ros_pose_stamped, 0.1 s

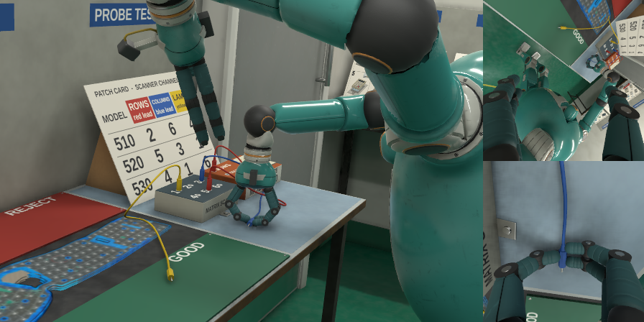R 495 -31 0, -4 4 -100, -90 -43 2, 5, tips 0 -13 128, 12 10 130, -12 10 130. L 307 421 364, 10 -56 -82, 71 -54 45, 126, tips 0 75 145, 12 -74 147, -12 -74 147. Base. Camera -291 1177 542, 55 -79 -27, -81 -58 8
right_pose: {position: {x: 0.4950, y: -0.0309, z: 0.0005}, orientation: {x: -0.846, y: 0.532, z: 0.027, w: 0.007}}
right_gripper: {position: 0.0054}
right_thumb: {thumb_x: 0.0000, thumb_y: -0.0128, thumb_z: 0.1284}
right_index: {index_x: 0.0115, index_y: 0.0097, index_z: 0.1297}
right_middle: {middle_x: -0.0115, middle_y: 0.0097, middle_z: 0.1304}
left_pose: {position: {x: 0.3074, y: 0.4214, z: 0.3642}, orientation: {x: 0.873, y: 0.385, z: -0.070, w: 0.290}}
left_gripper: {position: 0.1261}
left_thumb: {thumb_x: 0.0000, thumb_y: 0.0751, thumb_z: 0.1454}
left_index: {index_x: 0.0115, index_y: -0.0740, index_z: 0.1466}
left_middle: {middle_x: -0.0115, middle_y: -0.0740, middle_z: 0.1466}
base: {forward: 0.0000, left: 0.0000, turn_left: 0.000}

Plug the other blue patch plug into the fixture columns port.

right_pose: {position: {x: 0.4956, y: -0.0306, z: 0.0283}, orientation: {x: -0.827, y: 0.561, z: 0.034, w: 0.025}}
right_gripper: {position: 0.0000}
right_thumb: {thumb_x: 0.0000, thumb_y: -0.0057, thumb_z: 0.1245}
right_index: {index_x: 0.0115, index_y: 0.0030, index_z: 0.1268}
right_middle: {middle_x: -0.0115, middle_y: 0.0034, middle_z: 0.1270}
left_pose: {position: {x: 0.3073, y: 0.4211, z: 0.3643}, orientation: {x: 0.873, y: 0.385, z: -0.070, w: 0.290}}
base: {forward: -0.0001, left: 0.0000, turn_left: 0.000}
